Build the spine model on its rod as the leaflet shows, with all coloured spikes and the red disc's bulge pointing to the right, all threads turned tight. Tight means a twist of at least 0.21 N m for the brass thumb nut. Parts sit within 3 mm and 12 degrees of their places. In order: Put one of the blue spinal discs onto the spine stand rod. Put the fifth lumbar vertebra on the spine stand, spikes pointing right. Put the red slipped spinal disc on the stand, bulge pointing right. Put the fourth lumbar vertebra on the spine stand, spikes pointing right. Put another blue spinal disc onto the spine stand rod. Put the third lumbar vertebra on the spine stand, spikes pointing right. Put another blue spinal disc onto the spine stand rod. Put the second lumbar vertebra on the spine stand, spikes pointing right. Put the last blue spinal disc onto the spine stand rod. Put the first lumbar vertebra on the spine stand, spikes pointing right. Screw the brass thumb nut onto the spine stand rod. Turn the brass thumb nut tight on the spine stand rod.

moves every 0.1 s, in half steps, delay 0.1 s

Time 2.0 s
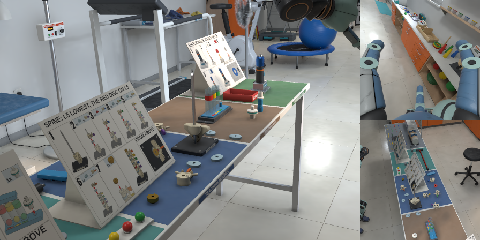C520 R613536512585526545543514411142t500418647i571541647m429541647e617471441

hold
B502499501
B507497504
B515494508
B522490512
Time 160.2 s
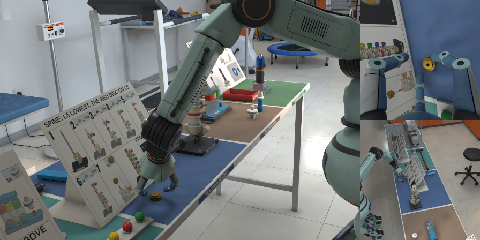C520 R477642512483582555524557422051t500466647i529517647m471517647e539524502

R502512499
R500510500
R500510500
R500512500
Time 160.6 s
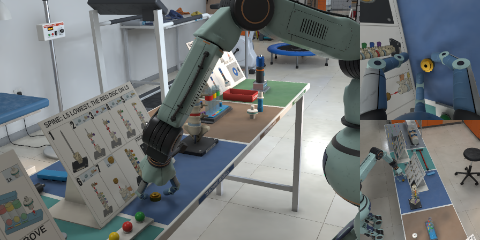C520 R477644512483582555524557422051t500466647i529517647m471517647e539526502

R500512500
R500510500
R500510500
R500500500
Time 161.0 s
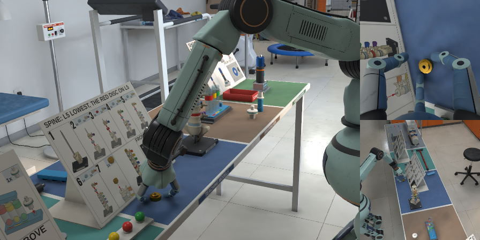C520 R477646512482582555524557422050t500466647i529516646m471516646e538528502

hold
hold
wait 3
Rt500506500i495497500m505497500
Rt500512500i490494500m510494500
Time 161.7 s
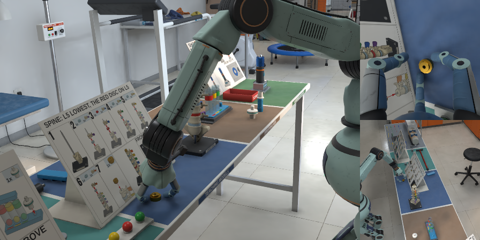C520 R477646512483582555524557422051t500466647i529516646m471517646e538528502

Rt500512500i490494500m510494500
Rt500512500i490494500m510494500
Rt500501499i498499499m502499499
Rt500501498i494498497m506498497
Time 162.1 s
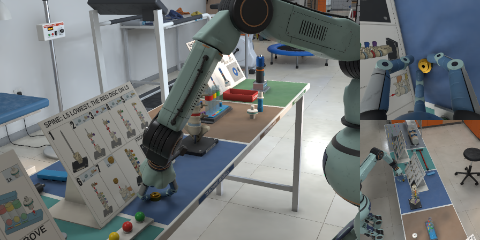C520 R477646512483582555524557422031t500480647i522511648m478511648e538528502

Rt500501497i492497495m508497495
Rt500503498
hold
hold
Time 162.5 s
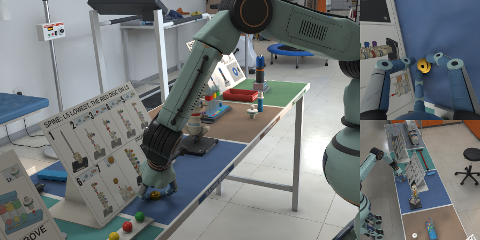C520 R477646512483582555524557422028t500482644i522509646m478509646e538528502

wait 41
R500502500
hold
hold
hold
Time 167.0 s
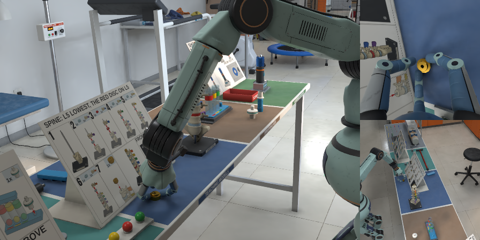C520 R477646512483582555524557422027t500482644i522509646m478509646e538528502

hold
R500502500
hold
hold
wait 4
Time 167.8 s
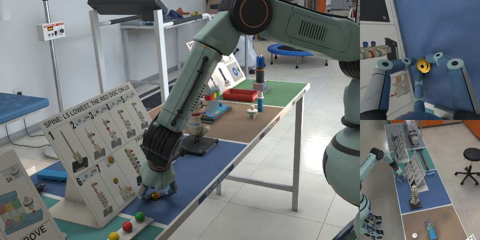C520 R477647512483582555524557422027t500482644i522509646m478509646e538528502

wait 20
R500494500
R500490500497500499500
R503488501487500493500
R504488505476500491500
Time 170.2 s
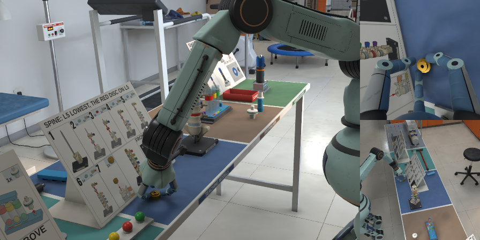C520 R477646512483582554524557421027t500482644i522509646m478509646e538527502

R506488505470500491500
R508490504468500491500
R511492503467500489500
R514492504467502489500
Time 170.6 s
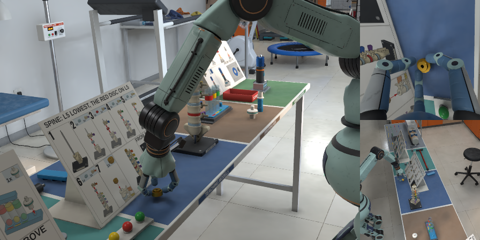C520 R479644512489593536528538412027t500483644i522509646m478509646e540520510

R514494506467502489500
R514496504467500489500
R513498502468500491500
R514502504468500491500
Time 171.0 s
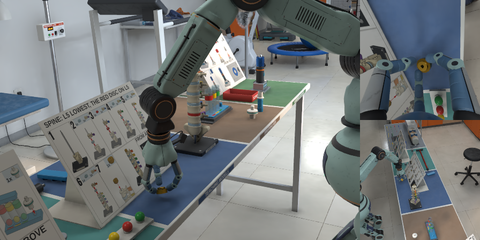C520 R482643513496599513529514405027t500483644i522509646m478509646e541516518

R514504504467500489500
R509506503467500489500
R508510504469500489500
R506512505470500491500
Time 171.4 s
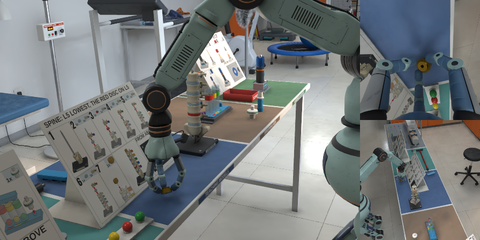C520 R484643513503599489529489405027t500483644i522509646m478509646e541516526

R499510504479500494500
R498508507
R498506507
R498504507
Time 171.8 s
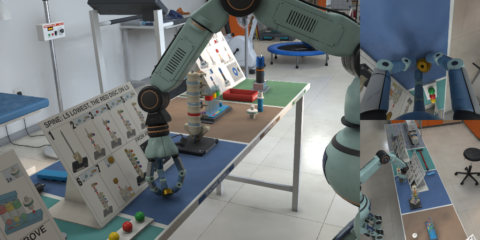C520 R485646513508596475529474408027t500483644i522509646m478509645e539521531

R498502507
R498500507
R498500507
R498502507
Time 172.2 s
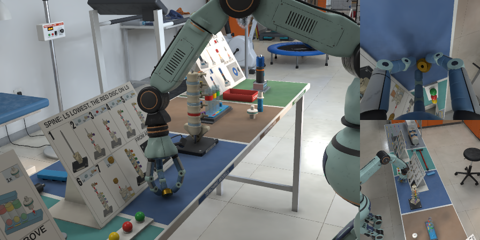C520 R485646515508596475529474408027t500483644i522509646m478509645e538521532

R498502507
R498502507
R498504507
R498504507
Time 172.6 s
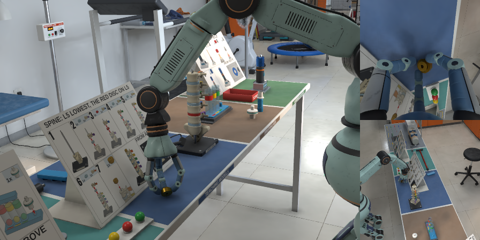C520 R484646516508596475529474408027t500483644i521509645m478509645e538522533

hold
hold
hold
hold
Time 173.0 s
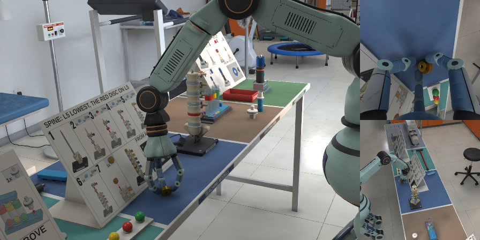C520 R484647517508596475529474408027t500483644i521509645m478509645e538522533

hold
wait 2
R499502503
R500502506
R498502507
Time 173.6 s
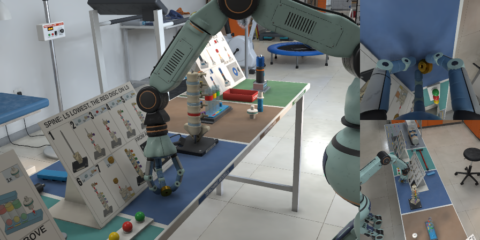C520 R484647517508596475529474408027t500483644i521509645m478509645e538522533

R498502507
R497502505
R497500505
R499500503
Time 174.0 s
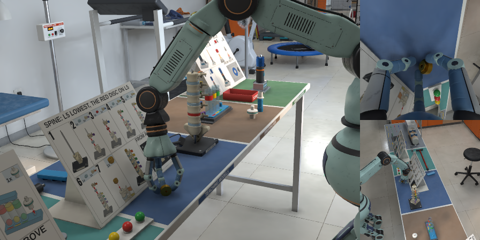C520 R483647519508596475528474408027t500483644i521509645m478509645e538523534

hold
hold
hold
hold
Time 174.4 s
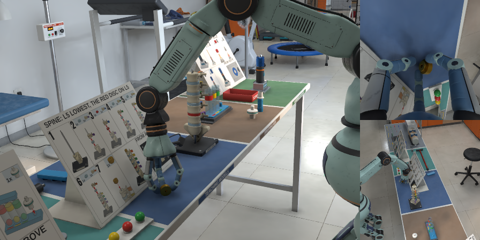C520 R483647519508596475528474408027t500483644i521509645m478509645e538523534

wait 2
R499500503
R498502507
R499502509
R499500509503500501500
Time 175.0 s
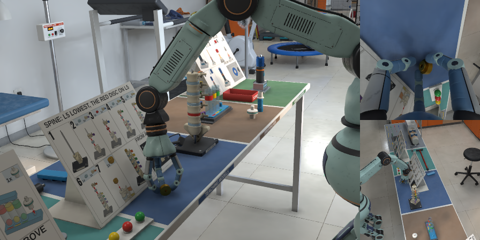C520 R483647520508596475529474408027t500483644i521509645m478509645e538523535

R498500507505500503500
R498502507507500502500
R498502507509500503500
R498502507514500504500
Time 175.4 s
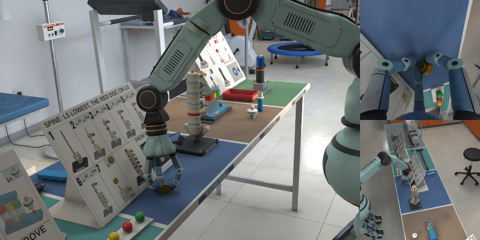C520 R483648522507597478529477407027t500483644i521509645m478509645e538523535

R498502507514500504500i493499498m507499498
R499502504514500504500
R499502504514500504500
R499500503514500504500t500501500m503499499
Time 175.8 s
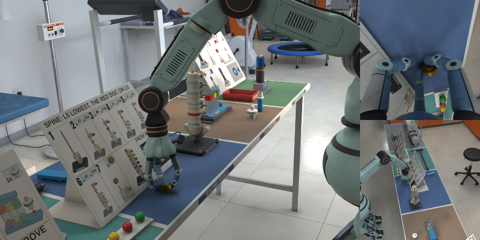C520 R482648523504599487529487405019t500483644i515508644m484508644e538521532

Rt500502500i498499500m502499500
hold
Rt500502500m502499500
Ri498499500
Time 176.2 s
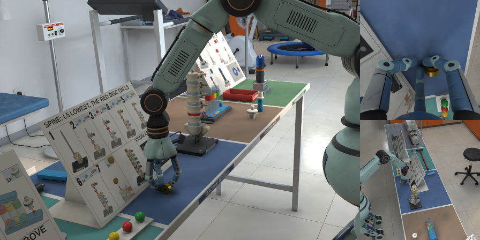C520 R482648524502600493530493405014t500484644i513507643m487507643e539521531

Rt500502500m502499500
Ri498499500
Rt500502500i498499500m502499500
Rt500502500
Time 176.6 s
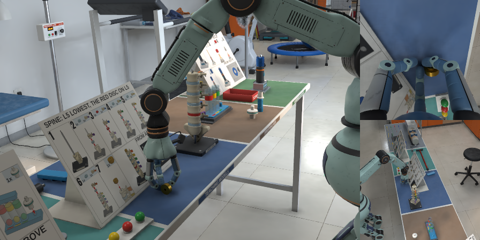C520 R482648524502600493530493405010t500486644i511506643m489506643e539520531

R500498500503500501500t500502500i498499500m502499500
R501492502509500501500t500502500
R501482502512500505500t500502500i498499500m502499500
R500470500509500503500t500502500i498499499
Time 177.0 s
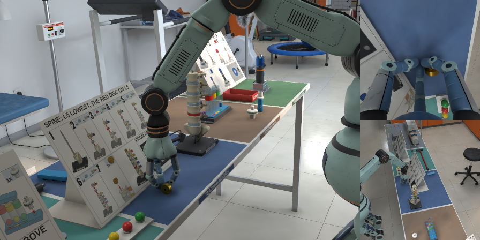C520 R482647524501600497530497405005t500489644i509505643m491505643e539520530

R501460497t500496502i504502503m496503503
R503458491t500490503i509505504m491505504
R505464484t500483502i516509503m484509503
R507474481t500481501i517510501m483510501
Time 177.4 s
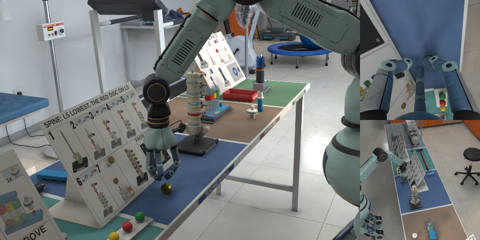C520 R482638523500600500530500404016t500483646i514508646m486508646e542514528

R503484484
R501494491
hold
hold
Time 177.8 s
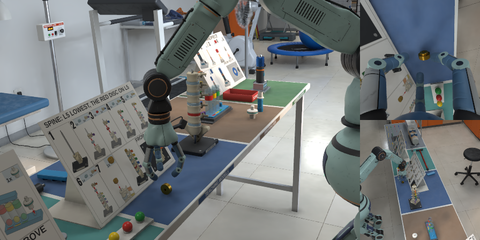C520 R483635520500600500530500405049t500467647i528516647m472516647e544511526

hold
R501502497514520498500t500501500
R503502495530538495500i499500500
R502504493536544495500
R503504495538546494500
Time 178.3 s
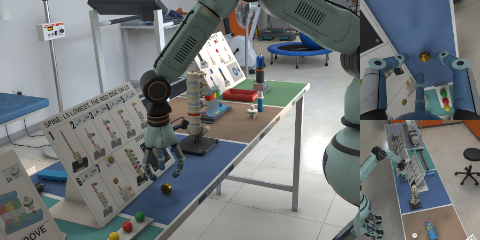C520 R484636520503599510516510402050t500467647i529517647m471517647e543512523

R503504497538546494500
R503504495536546495500
R502504493536546495500
R503504495538546494500
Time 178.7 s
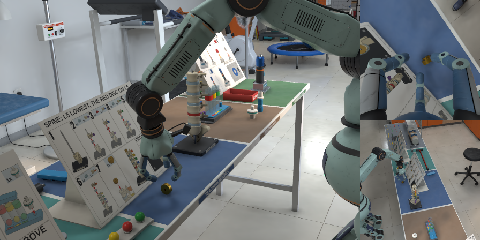C520 R484636520514593534483536408049t500468647i528517647m471517647e539521515

R501506497538546494500
R501506496534542495500
R501504497520524498500
R502502499508510498500
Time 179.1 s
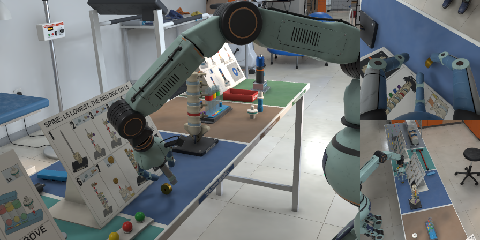C520 R485637519532581550457559431049t500468647i528517647m471517647e534536508

hold
hold
R502512499
R504524499
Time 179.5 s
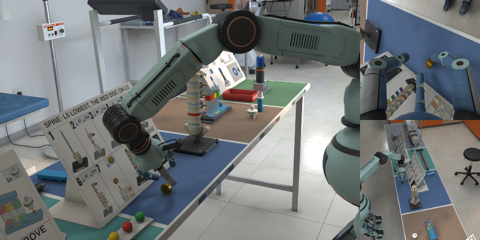C520 R486637519535579551455562435049t500468647i528517647m471517647e533539508

R502528499
R500526500
R500520500
R500516500t500506500i495497500m505497500
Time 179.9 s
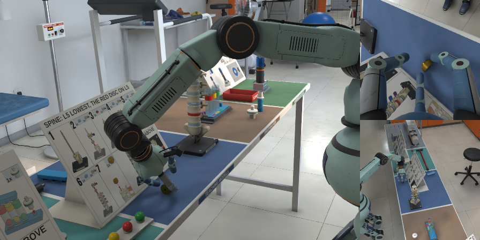C520 R486642519535579551455562435049t500468647i528517647m471517647e532543507

R500510500t500512500i490494500m510494500
R500506500t500512500i490494500m510494500
Rt500512500i490494500m510494500
R500502500t500500499i498499498m502499498
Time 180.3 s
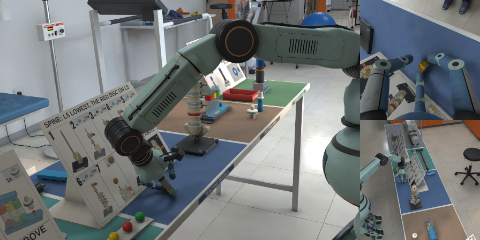C520 R486645519535579551455562435033t500478647i521512647m477512647e532545507

Rt500501498i494498496m507498496
R500502500t500501497i492497495m508497495
hold
Rm508498497
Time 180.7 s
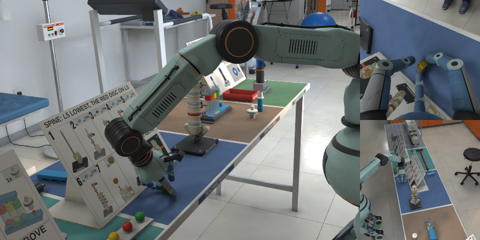C520 R486645519535579551455562435028t500481645i521510646m478510646e532545507

hold
hold
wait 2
R500496500
R500492500499500503500
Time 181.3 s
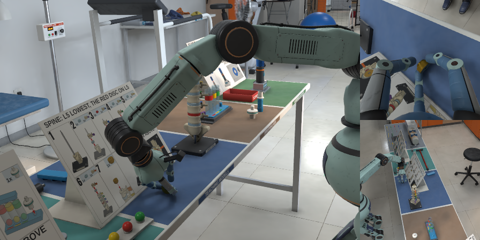C520 R486645519535579551455562435026t500483644i521509646m478509646e532545507

R503492503488500508500
R506494506476500516500
R509496508471500520500
R509498508471500520500
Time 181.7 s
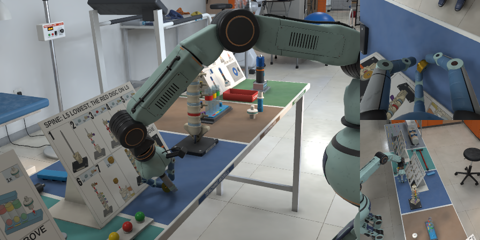C520 R486644519530585543452553430026t500483644i521509646m478509646e533537510

R509498508471500520500
R509500508471500520500
R509502508471500520500
R509502508471500520500
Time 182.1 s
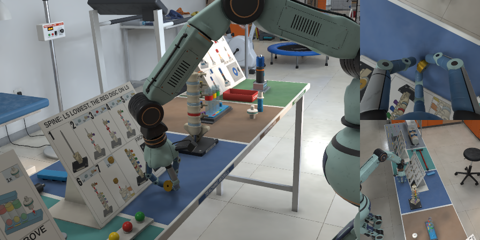C520 R488645520516596524446529421026t500483644i521509646m478509646e538522518

R506502506471500520500
R506504506471500520500
R508508506470500518500
R509508508472500517500
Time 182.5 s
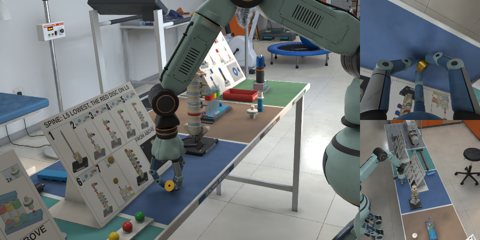C520 R489646521501600502444503418026t500483644i521509646m478509646e542514526

R507506508483500512500
R504504505494500506500
hold
R502502499
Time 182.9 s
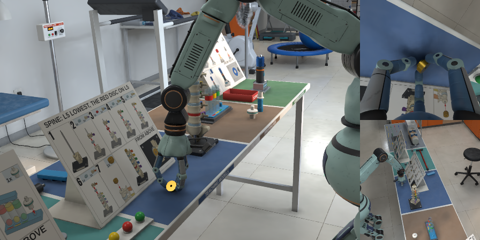C520 R490647522492599489444487418026t500483644i521509645m478509646e543512532

hold
hold
hold
hold
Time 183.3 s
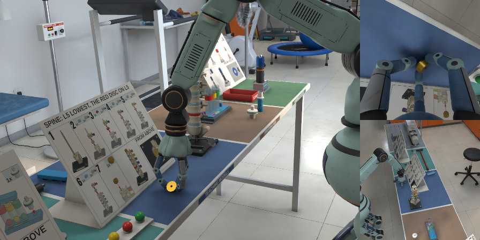C520 R490647522492599489444486418026t500483644i521509645m478509646e543512532

hold
hold
Ri492499498
R501500502501500497500t500497501i495501498m505500498
R501500502503500497500t500491502i501504500m499504500
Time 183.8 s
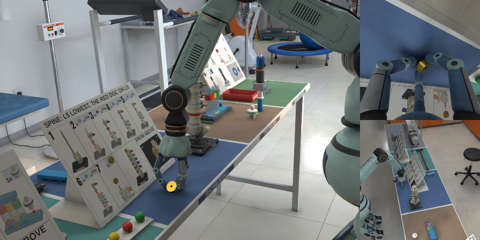C520 R490647522492599489444487418026t500483644i521509646m478509646e543512532

R501500502503500497500t500486503i506507501m495506501
R501498502503500497500t500488502i507507501m494506501
R501498502505500496500
R500494500507500496500
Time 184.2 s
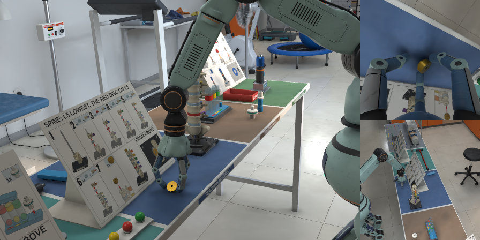C520 R491647523495600492444490418045t500469647i526515646m474515646e543513531

R499490498507500496500i501500500
R499484498509500495500
R499480496510500493500
R496480495
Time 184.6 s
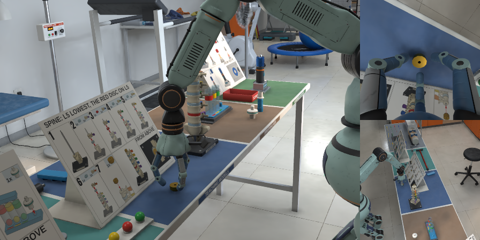C520 R491644523499600498443497418049t500468647i528516646m472516646e543512529

R494482494i499500500
hold
hold
hold
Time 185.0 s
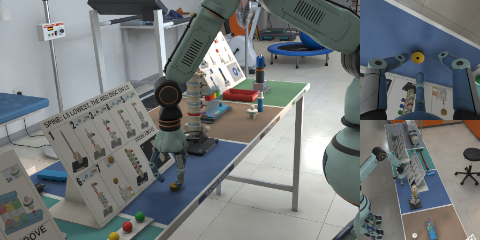C520 R490641522500600500443500418048t500468647i528516646m472516646e544511528

R504506505
R507514508
R506520506
R503524503
R500520500
